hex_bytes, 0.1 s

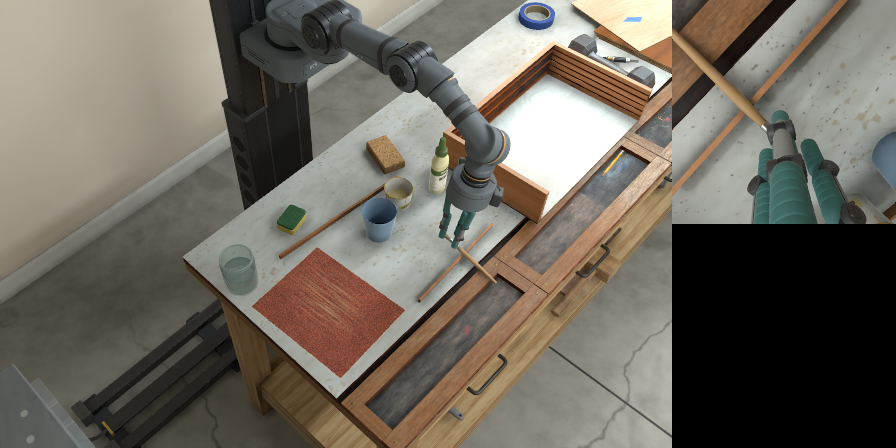R 241 1364 1026, -15 99 -5, -70 -15 -70, 30. Base. Camera 1421, -2 79 62, 100 3 0

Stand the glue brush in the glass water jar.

8008008008098047E5C3C800800800
